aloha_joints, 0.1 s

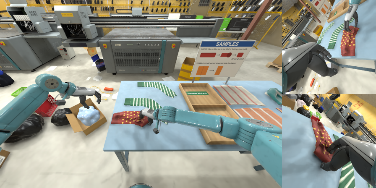R joints 63 33 -86 100 34 -42 37, 490 -30 840, 10 10 -99, 70 70 14, 47, tips 15 16 124, 21 77 126, 4 78 125. L joints 47 52 -30 100 75 -74 -19, 516 280 972, 0 0 -100, -68 73 0, 46, tips 15 -16 125, 21 -77 125, 5 -77 125. Torso joints 322. Base. Head 0 42. Camera 146 0 1385, 74 0 -67, 0 -100 0
[0.818, 0.903, -0.528, 1.742, 1.313, -1.299, -0.328, 0.48, 0.015, -0.016, 0.125, 0.021, -0.077, 0.125, 0.005, -0.077, 0.125, 1.101, 0.568, -1.500, 1.749, 0.591, -0.732, 0.651, 0.49, 0.015, 0.016, 0.124, 0.021, 0.077, 0.126, 0.004, 0.078, 0.125, 0.322, 0.000, 0.000, 0.000, -0.001, 0.735]

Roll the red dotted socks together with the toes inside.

[0.819, 0.902, -0.529, 1.741, 1.313, -1.300, -0.329, 0.48, 0.015, -0.016, 0.125, 0.021, -0.077, 0.125, 0.005, -0.077, 0.125, 1.101, 0.564, -1.503, 1.743, 0.594, -0.732, 0.649, 0.44, 0.015, 0.020, 0.124, 0.021, 0.072, 0.126, 0.004, 0.074, 0.126, 0.322, 0.000, 0.000, 0.000, 0.001, 0.733]
